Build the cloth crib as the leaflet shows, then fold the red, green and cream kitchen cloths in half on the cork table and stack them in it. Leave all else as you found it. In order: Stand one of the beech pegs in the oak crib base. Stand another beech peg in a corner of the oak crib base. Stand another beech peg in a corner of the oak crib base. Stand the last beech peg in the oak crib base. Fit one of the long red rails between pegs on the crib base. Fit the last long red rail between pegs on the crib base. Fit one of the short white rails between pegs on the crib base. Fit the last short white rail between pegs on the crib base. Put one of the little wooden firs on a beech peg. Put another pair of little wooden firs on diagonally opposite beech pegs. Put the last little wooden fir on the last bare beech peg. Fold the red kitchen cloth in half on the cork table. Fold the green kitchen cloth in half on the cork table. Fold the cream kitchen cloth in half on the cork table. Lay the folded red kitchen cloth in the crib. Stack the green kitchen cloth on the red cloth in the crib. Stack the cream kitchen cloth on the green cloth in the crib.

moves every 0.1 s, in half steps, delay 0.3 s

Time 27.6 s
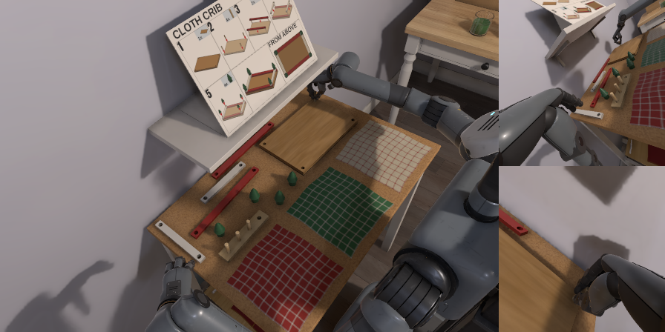C550 R547752538496600504425494566000t517538623i524551624m506555624r486543556e633712460 L441726335496597526516526405096t517513622i529394623m506393625r482393621e514737283

R500506500
hold
hold
hold
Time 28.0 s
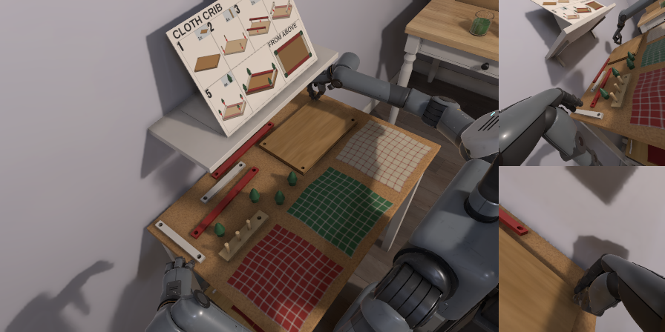C550 R547753538496600504425494566000t517538623i524551624m506555624r486543556e633712460 L441726335496597526516526405096t517513622i529394623m506393625r482393621e514737283

R500508500 L500500500
R500510500
R502512500
hold
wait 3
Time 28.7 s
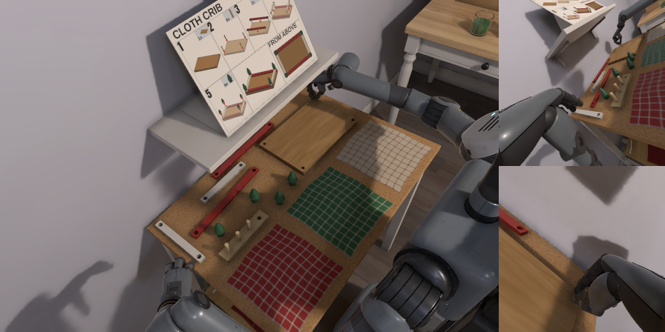C550 R547753538496600505425494565000t517538623i524551624m506555624r486543556e633712460 L441726334496596526516526405096t517513622i529394623m506393625r482393621e514737283

R500508500
R500506500
R500502500
R500500500
R500496500498500500500
R500494500
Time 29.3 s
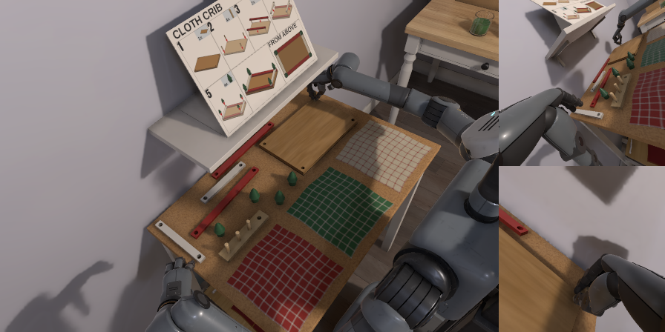C550 R547753538496600504425494565000t517538623i524551624m506555624r486543556e633712460 L441726334496596526516526405096t517513622i529394623m506393625r482393621e514737283

R500494500
hold
R500496500
hold
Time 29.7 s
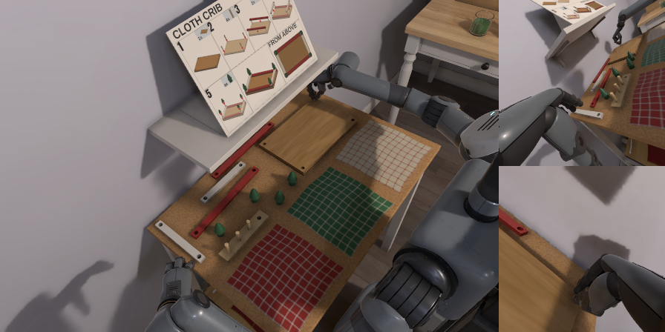C550 R547752538496600503425495566000t517538623i524551624m506556624r486543556e633712460 L441726335496597526516526405096t517513622i529394623m506393625r482393621e514737283

hold
R502492500i499487494m500478486
R502484500
R500480500
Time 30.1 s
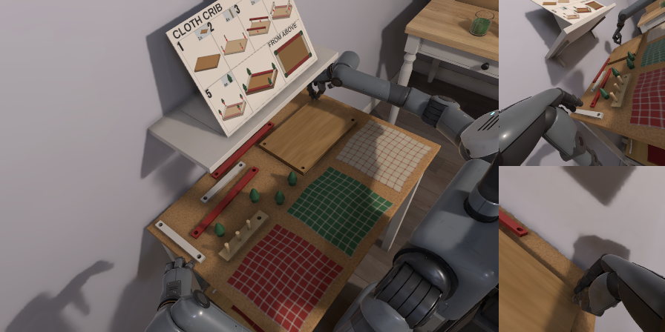C550 R547752538496600503425495566000t517538623i524551624m506555624r486543556e633712460 L441726334496597526516526405096t517513622i529394623m506393625r482393621e514737283

R500482498
hold
hold
hold
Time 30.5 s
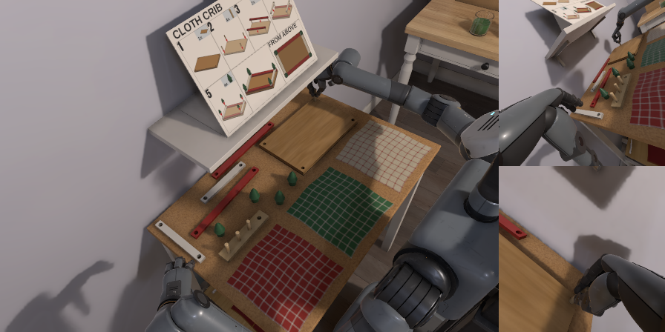C550 R547748538496600503425494566000t517538623i524551624m506555624r486543556e633711460 L441726334496597526516526405096t517513622i529394623m506393625r482393621e514737283

R500500500
hold
R500500500
R500502500
R500506500
R500508500
R500508500
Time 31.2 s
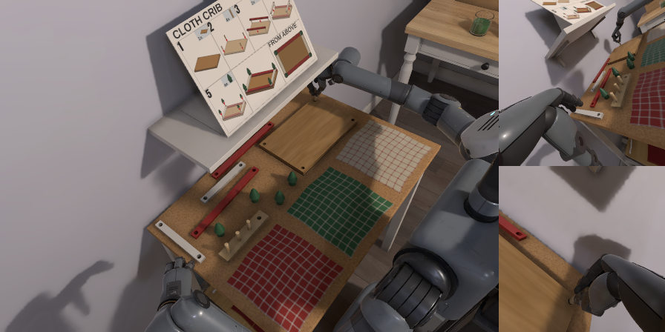C550 R547748538496600503425495566000t517538623i524551624m506555624r486543556e633710461 L441726334496597526516526405096t517513622i529394623m506393625r482393621e514737283

R500508500
R502510500e504498502
R502510500
R500508500
